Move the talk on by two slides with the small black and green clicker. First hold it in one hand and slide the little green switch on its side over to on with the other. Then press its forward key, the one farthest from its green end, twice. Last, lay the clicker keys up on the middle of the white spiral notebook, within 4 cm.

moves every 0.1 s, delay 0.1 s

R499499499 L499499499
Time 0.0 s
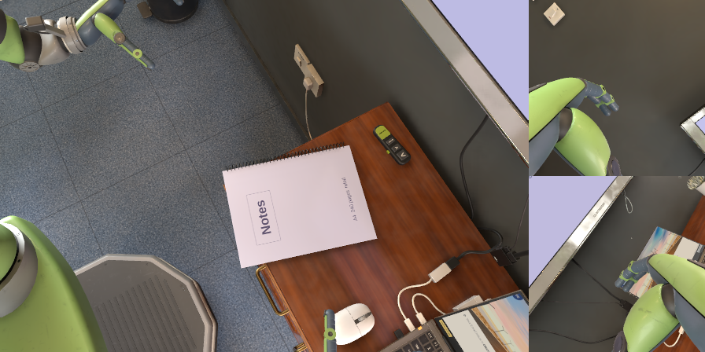C572 R540670243544509589590501456118t515472641i523610644m506610644e470582174 L455666374595509469468513406118t515527641i523390644m506390644e366582341

Rt508505502i500504499m500501500
Rt539529504i501518494m500510500
Rt569568490i502530487m499534495
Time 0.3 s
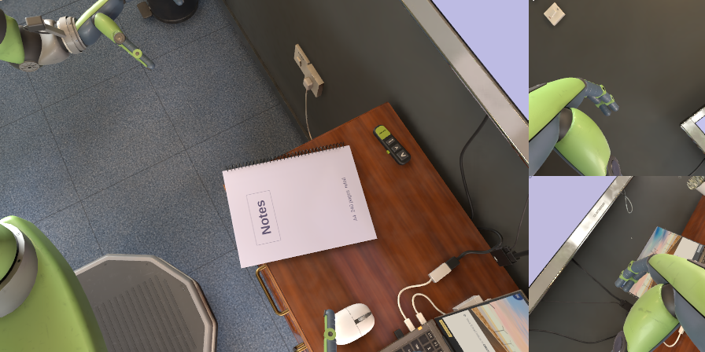C572 R540670243544509589590501456118t517473641i523611644m506611644e470582174 L455665374595509469468513406118t515527641i523390644m506390644e366582341

Rt564602465i503544473m498543490
Rt519614445m498547478
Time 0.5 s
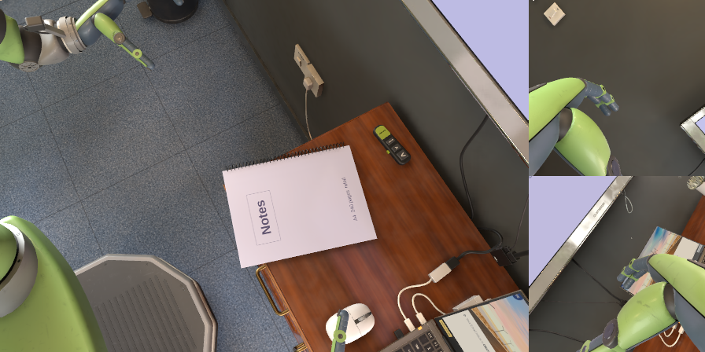C572 R540670243544509589590501456111t556500644i524628638m506624644e470582174 L455665374595509469468513406118t515527641i523390644m506390644e366582341

Rt480586453
Rt477541477i501505494m500512490
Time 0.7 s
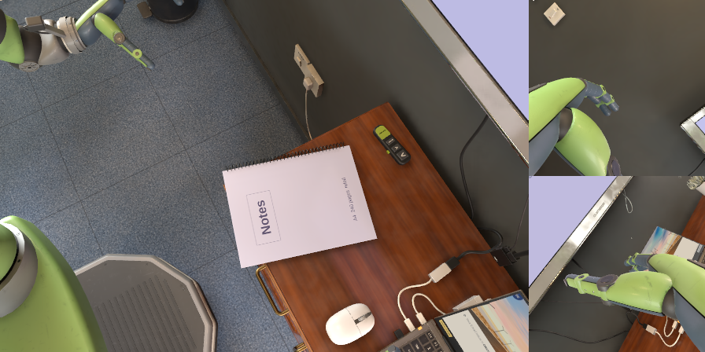C572 R540670243544509589590501456067t595575611i526656619m505657633e470582174 L455665374595509469468513406118t515527641i523390644m506390644e366582341

Rt486511496i498496503m500499500
Rt496490509i491467525m499471518
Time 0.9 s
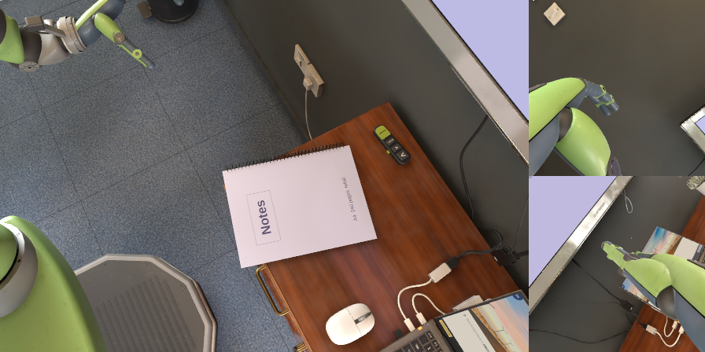C572 R540670243544509589590501456034t573616587i527660615m504670623e470582174 L455665374595509469468513406118t515527641i523390644m506390644e366582341

Rt488472515i488429536m499404518
Rt475455513i491399524m502373471
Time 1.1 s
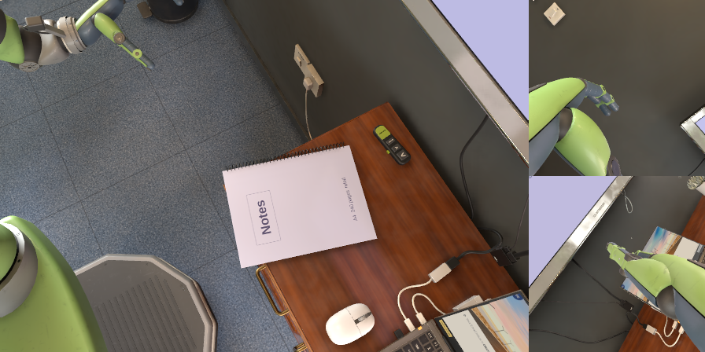C572 R540670243544509589590501456027t570615590i523652623m504662629e470582174 L455665374595509469468513406118t515527641i523390644m506390644e366582341

Rt460445498i496421507m503404443
Rt466457494i500457496m503460447
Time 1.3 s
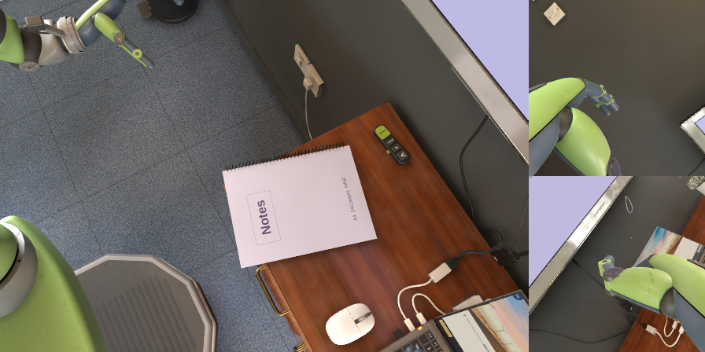C572 R540670243544509589590501456000t559592601i514591651m503573640e470582174 L455665374595509469468513406118t515527641i523390644m506390644e366582341

Rt480477492i501488497m501494480
Rt493491496i500495498m500499495
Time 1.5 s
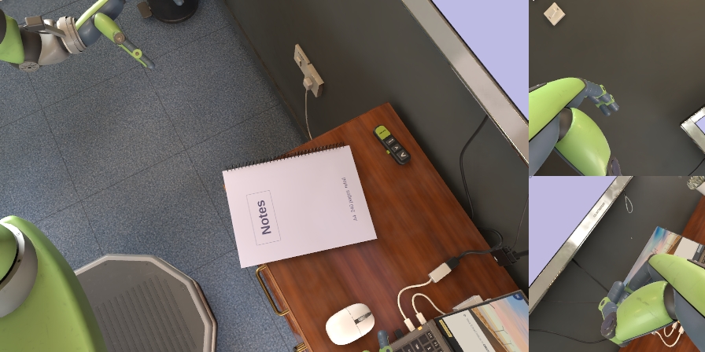C572 R540670243544509589590501456000t531559596i514551648m506535591e470582174 L455665374595509469468513406118t515527641i523390644m506390644e366582341

Rt496495496i500495498m500499497 Lm500501500
Ri500495498m500499497 L507501499502501502500t500495502i500506500m500506500
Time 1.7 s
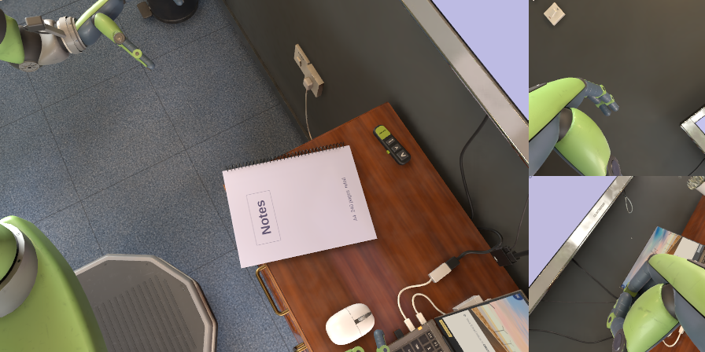C572 R540670243544509589590501456000t525551594i514548646m506534587e470582174 L455665374595509469468513406118t515527641i523390644m506390644e366582341

Ri501495498m500499497 L518504498504501505500t500489502i500512500m500512500
Rm500499497 L535508496507503510500t500489502i500512500m500512500
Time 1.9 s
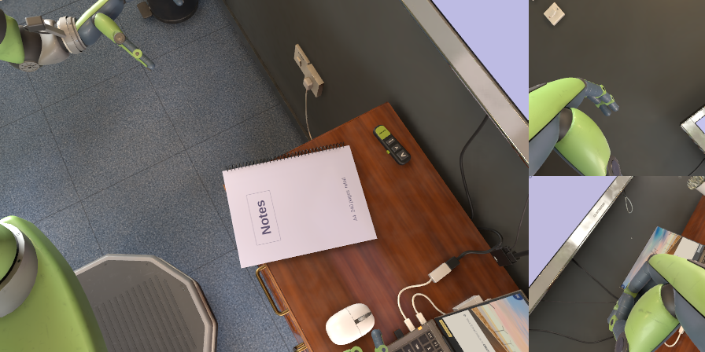C572 R540670243544509589590501456000t523548591i515544645m506533585e470582174 L456666374595509469468514406118t515527641i523391644m506391644e366582341

Rm500500497 L548511494510504513500t500491503i500512500m500512500
L557513494512505516500t500490500i500512500m500512500
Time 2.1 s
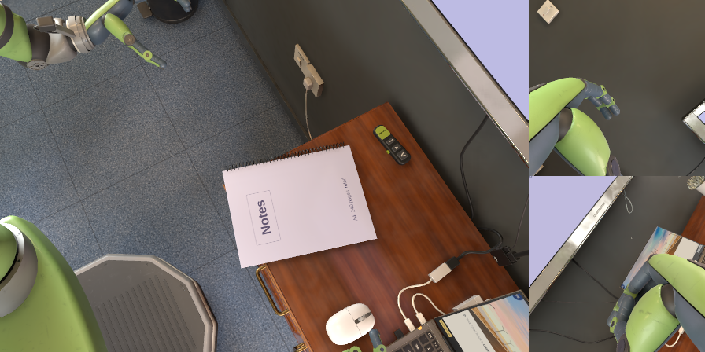C572 R540670243544509589590501456000t522548591i515541644m506533583e470582174 L463668373593518467464516408100t515517643i523402644m506402644e370582341

L561514493513505516500i500512500m500512500
L561515493513505517500i500512500m500512500
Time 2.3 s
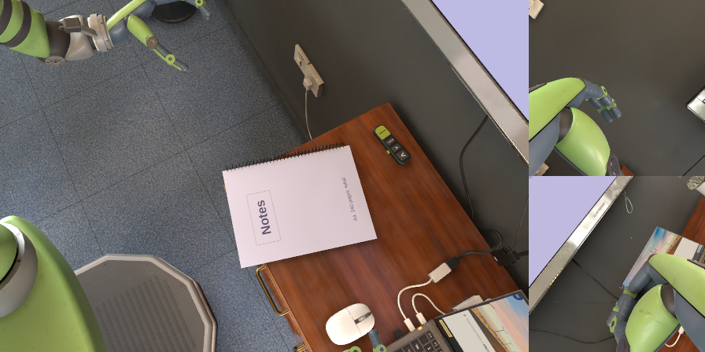C572 R540670243544509589590501456000t522548591i515541644m506533582e470582174 L471671372590526466461518410091t515514645i523408644m506407644e372583341

Rm500500499 L561516492512505517500t500496500i500505500m500505500
L561517492511504516500t500493499i500505500m500505500
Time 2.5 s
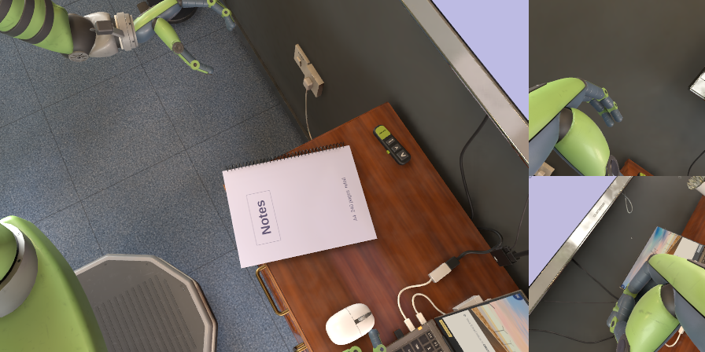C572 R540670243544509589590501456000t522548591i515541644m506533582e470582174 L485675371584541465454522414079t515511646i523417644m506417644e380584341

L561517492511505516500t500491499i500503500m500503500
L561518492511505516500t500493500
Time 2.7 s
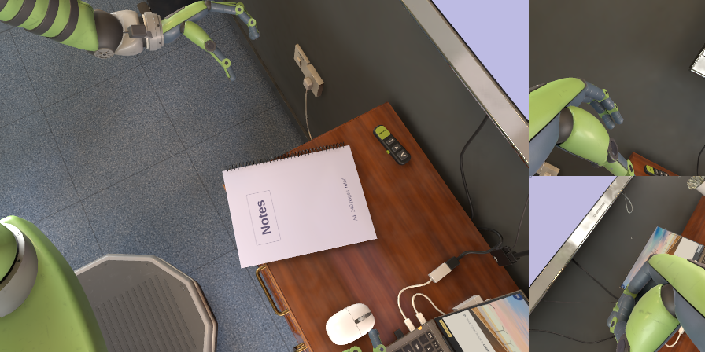C572 R540670243544509589590501456000t522548591i515541644m506533581e470582174 L493678370580549466451522416074t515507644i523418644m506418644e384585341

L561518492510505516500t500499501i500503500m500502500
L561520492509505515500t500491502i499508499m500504499e551517491
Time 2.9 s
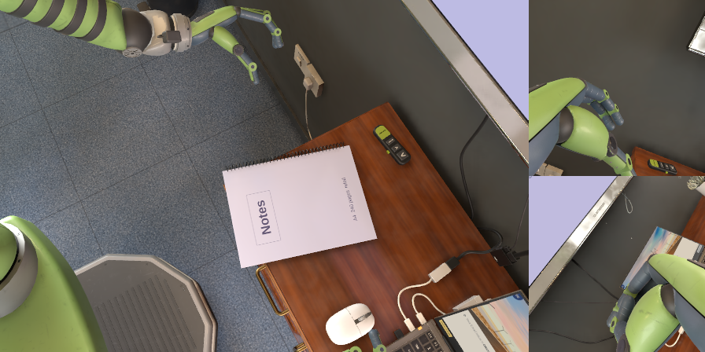C572 R540670243544509589590501456000t522548591i515541644m506533581e470582174 L504682368574559466445523419067t515502645i523420644m506420644e391587341

L561520491508505514500t500498501i500501500m500501500
L560522491508505514500t500492501i500503499m500502499
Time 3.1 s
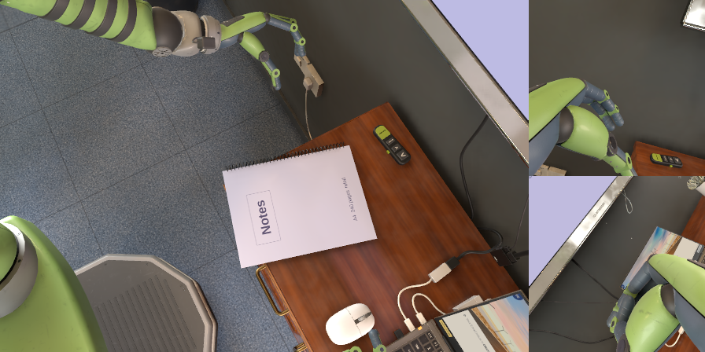C572 R540670243544509589590501456000t522548591i515541644m506533581e470582174 L515686367566568467440521423063t515500646i523423644m506421644e400590340

L560522491507505514500t500501499i501495500m500498500
L559524491506506513500
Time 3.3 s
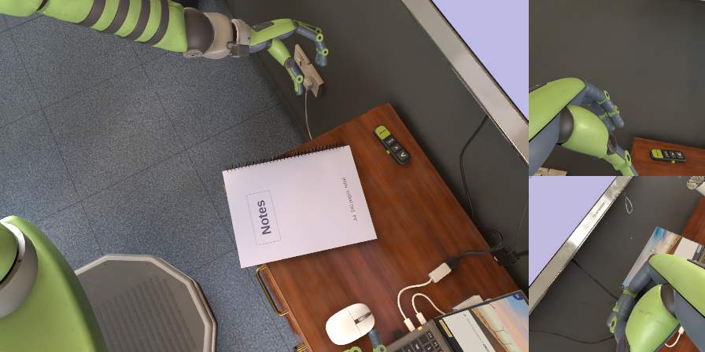C572 R540670243544509589590501456000t522548591i515541644m506533581e470582174 L526691365559575469436519426058t515496646i523424644m506422643e409594338

L558526491505506513500m500498501
L557529491504506512500
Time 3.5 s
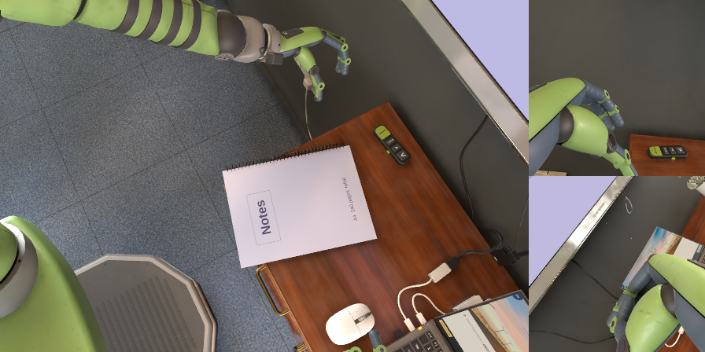C572 R540670243544509589590501456000t522548591i515541644m506533581e470582174 L536695363551581469431516429060t515496646i523422643m506421643e417600339

L556530491503506511500t500501500
L553533490502506510500
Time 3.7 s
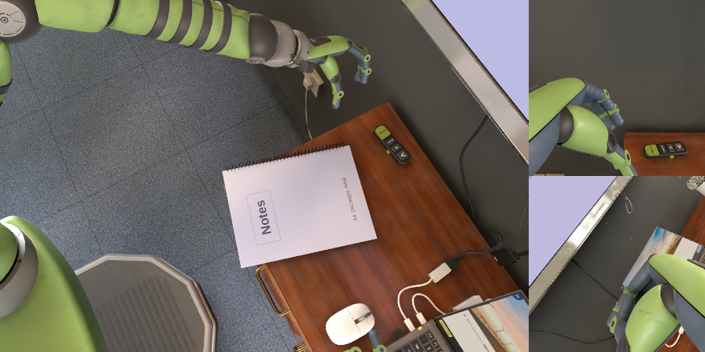C572 R540670243544509589590501456000t522548591i515541644m506533581e470582174 L547701361542585470427512433061t515497645i523421643m506421644e423610343

L550536489502506509500
L541538488500506508500
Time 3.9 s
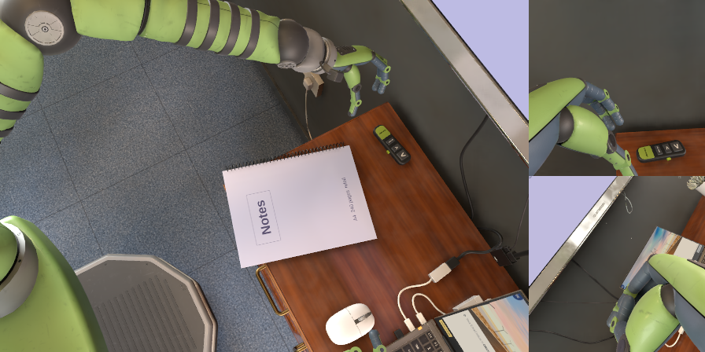C572 R540670243544509589590501456000t522548591i515541644m506533581e470582174 L556707360535589469424508436062t515498645i523421643m506421644e430622346

L530536489500505506500
L517526492499503504500
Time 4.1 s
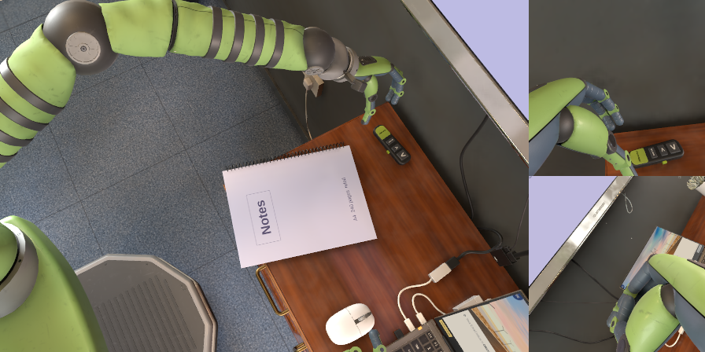C572 R540670243544509589590501456000t522548591i515541644m506533581e470582174 L564714357528591468421503439062t515498645i523421643m506421644e437636346

L507513495500502502500
hold
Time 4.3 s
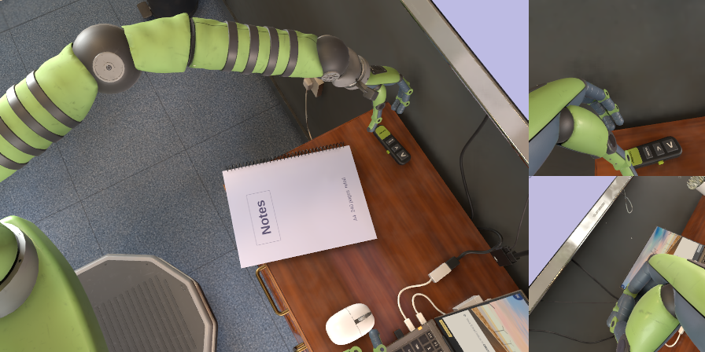C572 R540670243544509589590501456000t522548591i515541644m506533581e470582174 L568720356524591467419500441062t515498645i523421643m506421644e442645344

R499499500
hold
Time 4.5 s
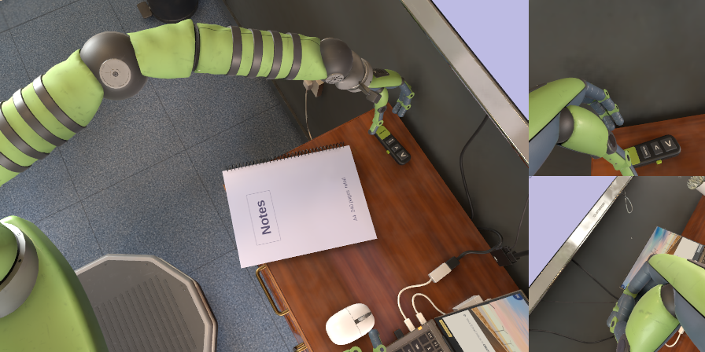C572 R540670243544509589590501456000t522548591i515541644m506533581e470582174 L569721355523591467419499442062t515498645i523421643m506421644e442647343

hold
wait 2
L498498499
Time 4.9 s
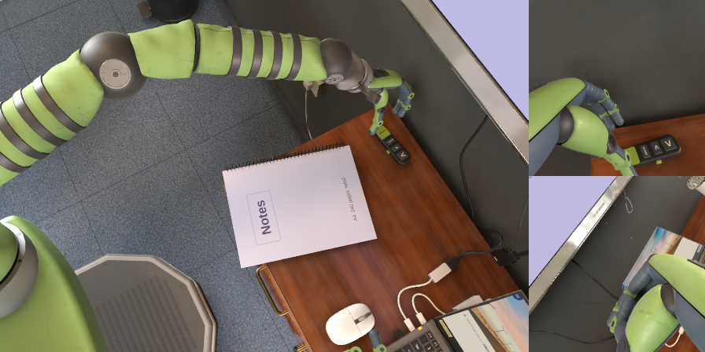C572 R540670243544509589590501456000t522548591i515541644m506533581e470582174 L569721355523591467419500442062t515498645i523421643m506421644e443647343

hold
hold
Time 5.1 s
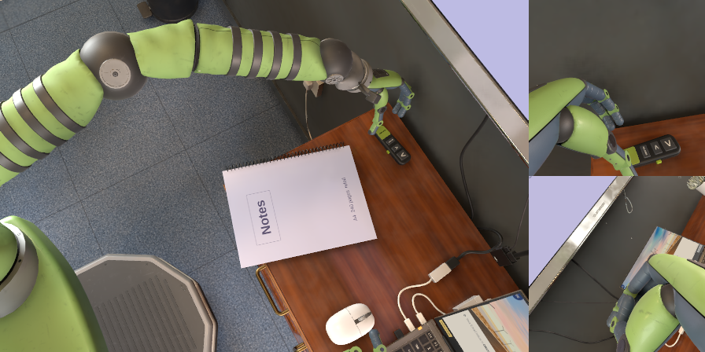C572 R540670243544509589590501456000t522548591i515541644m506533581e470582174 L569721355523591467419500442062t515498645i523421643m506421644e442646343

L498498500
hold
hold
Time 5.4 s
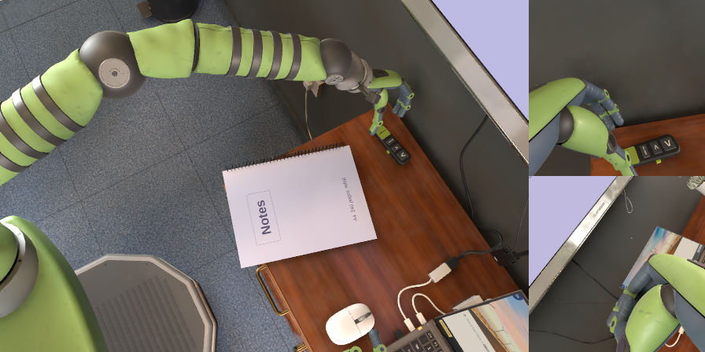C572 R540670243544509589590501456000t522548591i515541644m506533581e470582174 L569721355523591467419500442062t515498645i523421643m506421644e442646343

L502504494503500504500t500497501i500503501m500504500
L506509488507500508500t500495501i500505501m500505500
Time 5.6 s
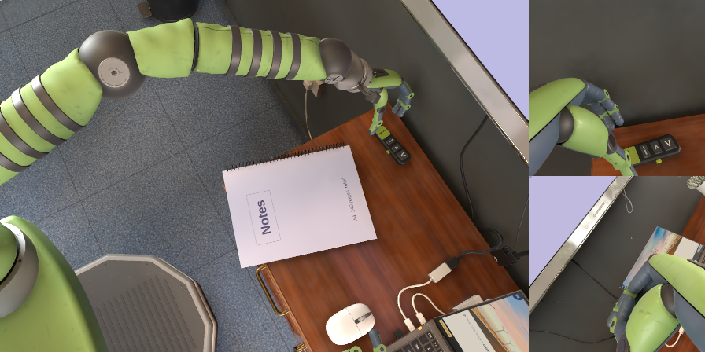C572 R540670243544509589590501456000t522548591i515541644m506533581e470582174 L568721355523591467419500442062t515498645i523421643m506421644e442646344

L508515485510501512500t500496500i500505500m500505500
L506517489511501512500t500497500i500504500
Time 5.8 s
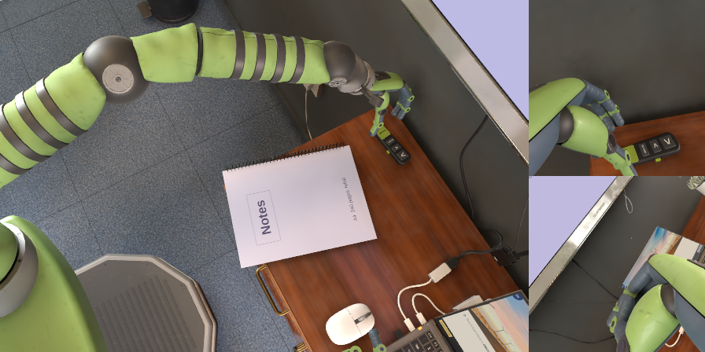C572 R540670243544509589590501456000t522548591i515541644m506533581e470582174 L569723354519593470419498442057t515496646i523423644m506424644e445647340

L502519494508501509500t500499500
L499517497t500494501i499505499m500503499
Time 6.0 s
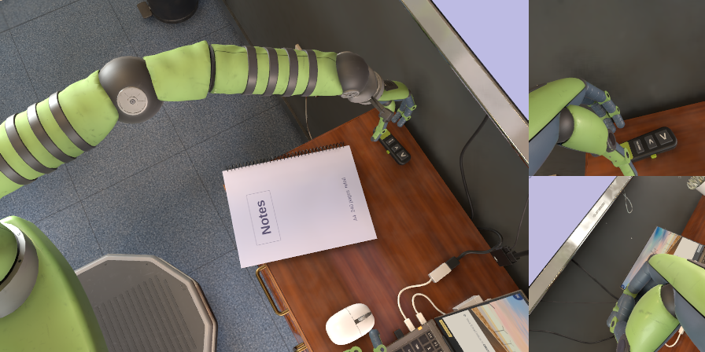C572 R540670243544509589590501456000t522548591i515541644m506533581e470582174 L570726352512596476418496442053t515493646i523426644m506426644e450652334

L498514499t500499500i499500500m500501500
L498510500i500499500
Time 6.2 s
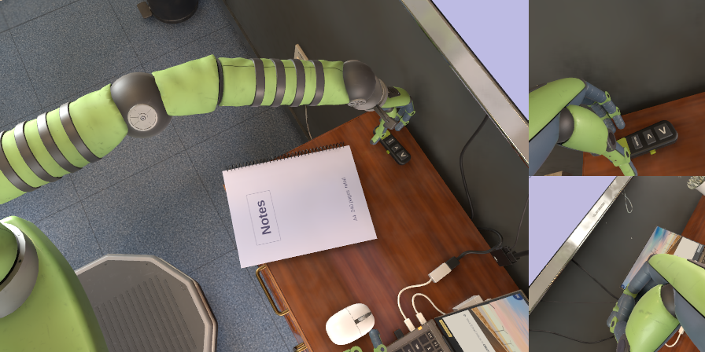C572 R540670243544509589590501456000t522548591i515541644m506533581e470582174 L570730351508598479418494442050t515492646i523428644m506427644e452655331

L499506500m500499500
hold
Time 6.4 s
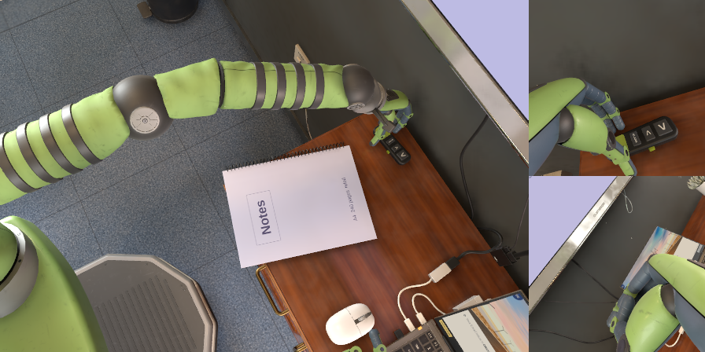C572 R540670243544509589590501456000t522548591i515541644m506533581e470582174 L570732351508598480418494442049t515491646i523428644m506427644e452656330

hold
Lm500498501
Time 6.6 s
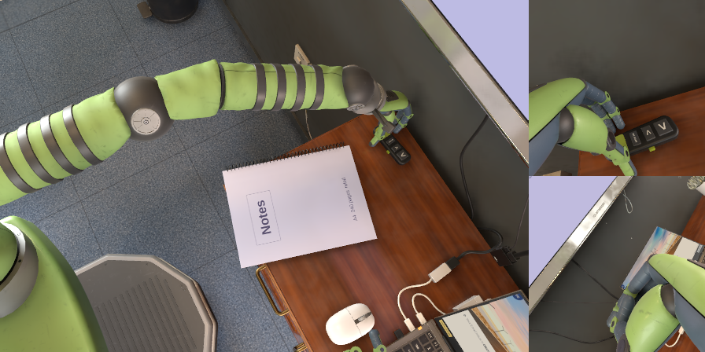C572 R540670243544509589590501456000t522548591i515541644m506533581e470582174 L570732351508598480418495442049t515492646i523427644m506428643e452657330

hold
Lt500497500i500503500m500501501
R497502504497499498500 Lt500495500i500505500m500504501
R496506510493497497500 Li500505500
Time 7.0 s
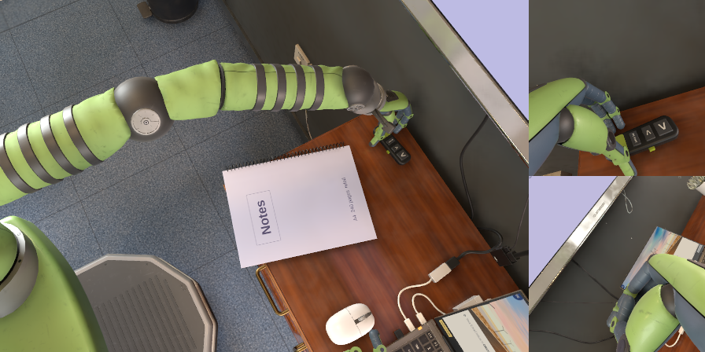C572 R540670243544509589590501456000t522548591i515541644m506533581e470582174 L570732351508598480418495442047t515490646i523428644m506428643e452657330

R493511517488495495500 Lt500495500i500505500m500505500
R492513522484493493500 Lt500495500i500505500m500505500
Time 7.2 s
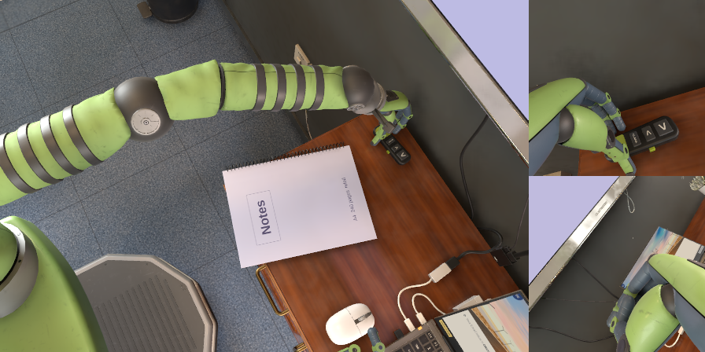C572 R539671244543511590590498457000t522548591i515541644m506533581e471582175 L571732351508598480418495442041t515487646i523431644m506431643e452657330

R490515525482492491500 Lt500495500i500505500m500505500
R490515527482491490500 Lt499499500i500505500m500504500
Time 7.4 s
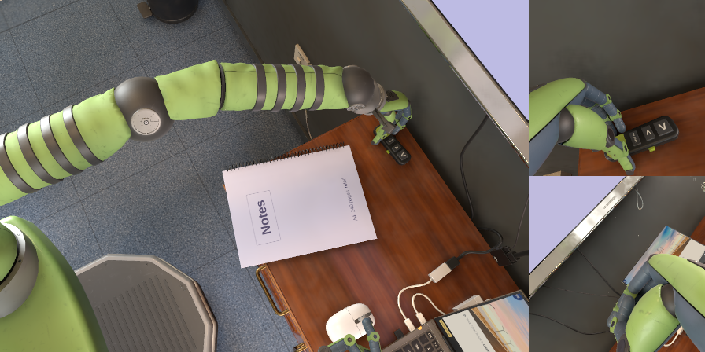C572 R538674248540518590592491461000t522548591i515541644m506533581e472583177 L571733351508598480418495442035t515484647i523434644m506434643e452657330

R489516527482491490500 Lt500495501i499504499m500501500
R489515527482491490500 Lt500482500i498510496m500504498
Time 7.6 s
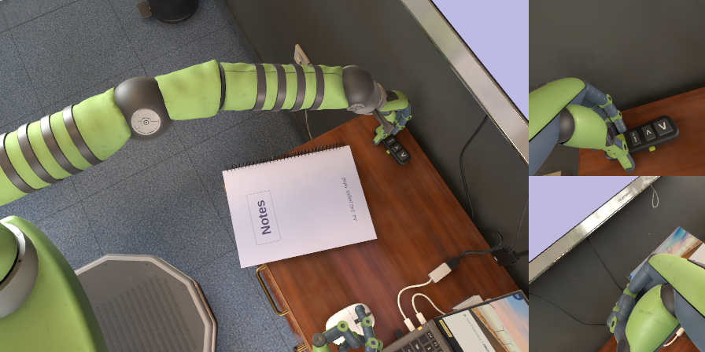C572 R536677253536526589593481468000t522548591i515541644m506533581e474584181 L571732351508598480418495442033t515483647i523435644m506435643e452657330

R489514526483491489500 Lt502468499i498516493m500507497
R488514527483491489500 L498498500t502465498i498518493m500509497
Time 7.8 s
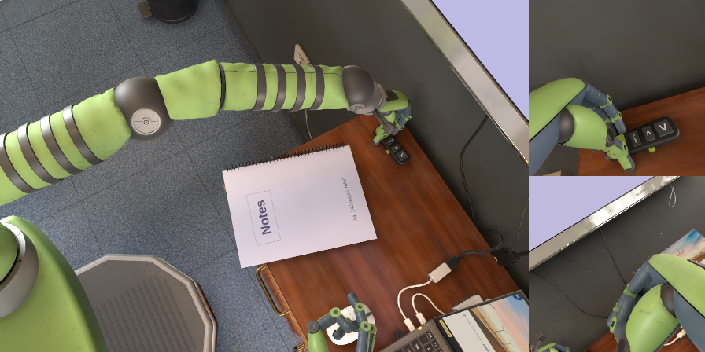C572 R534681257533534588593472476000t522548591i515541644m506533581e475585184 L570733351508598480418495442031t515482647i523436644m506435643e452657330

R488514527483491488500 L498493500i498520493m500511497
R488514527484491488500 L497487499m499511496
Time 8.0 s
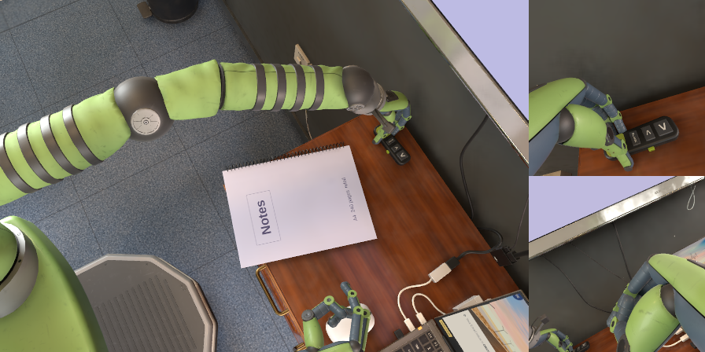C572 R532685263530543585591462487000t522548591i515541644m506533581e476586190 L570732351508598480418495442029t514479647i523436644m506435643e452657330

R488513527484491488500 L493476496498499498500t504468498
R488512526485491488500 L486468492496499496500
